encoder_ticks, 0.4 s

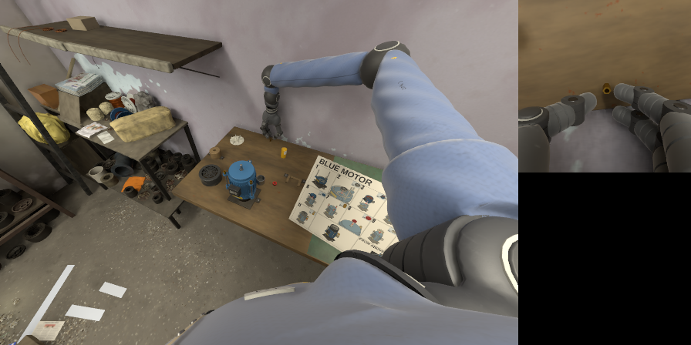R joints 95 38 -113 74 -71 1 94, 929 -399 41, 9 -9 -99, 84 55 3, 20, tips 0 -21 176, 15 21 178, -15 21 178. Torso joints 750. Base. Head -20 49. Camera 131 -33 712, 61 -22 -76, -34 -94 0
3126,2484,763,2895,1245,2061,3114,20,0,-21,176,15,21,178,-15,21,178,750,0,0,2048,1823,2605

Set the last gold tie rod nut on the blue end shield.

3109,2482,766,2885,1257,2054,3121,19,0,-22,177,15,20,179,-15,20,178,750,0,0,2048,1824,2604
